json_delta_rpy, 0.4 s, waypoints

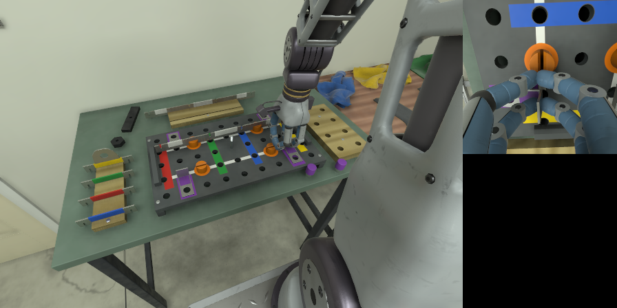R 660 -121 38, 1 1 -100, 100 -2 1, 0, tips 18 -8 146, 18 3 144, -18 7 146, -18 -7 146. Camera 299 163 462, 64 -23 -73, -34 -94 0

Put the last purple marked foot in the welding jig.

{"arm": {"position": {"x": -3.2, "y": 0.0, "z": -10.0}, "rotation": {"roll": -0.8, "pitch": 0.3, "yaw": 0.5}, "thumb": {"thumb_x": 0.2, "thumb_y": 7.5, "thumb_z": -2.9}, "index": {"index_x": 0.0, "index_y": -7.5, "index_z": -2.1}, "middle": {"middle_x": 0.0, "middle_y": -10.5, "middle_z": -4.9}, "ring": {"ring_x": 0.0, "ring_y": 11.5, "ring_z": -4.9}}}
